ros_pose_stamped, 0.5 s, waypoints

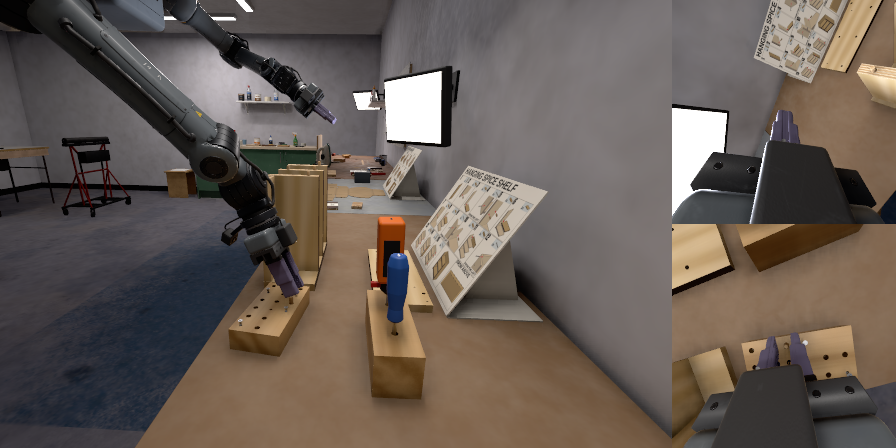R 445 -351 936, 41 -11 -91, -27 -96 0, 20. L 549 193 1254, 74 -34 -58, -64 -12 -76, 0. Base. Camera 480 -922 1227, 8 96 -28, 100 -8 2
right_pose: {position: {x: 0.4455, y: -0.3510, z: 0.9361}, orientation: {x: 0.967, y: -0.135, z: 0.216, w: 0.029}}
right_gripper: {position: 0.0200}
left_pose: {position: {x: 0.5494, y: 0.1925, z: 1.2541}, orientation: {x: -0.614, y: 0.641, z: -0.428, w: 0.171}}
left_gripper: {position: 0.0000}
base: {forward: 0.0000, left: 0.0000, turn_left: 0.000}

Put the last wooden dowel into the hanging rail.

right_pose: {position: {x: 0.4455, y: -0.3498, z: 0.9179}, orientation: {x: 0.967, y: -0.133, z: 0.216, w: 0.028}}
left_pose: {position: {x: 0.5492, y: 0.1928, z: 1.2540}, orientation: {x: -0.614, y: 0.641, z: -0.427, w: 0.171}}
left_gripper: {position: 0.0003}
base: {forward: -0.0001, left: 0.0002, turn_left: 0.000}
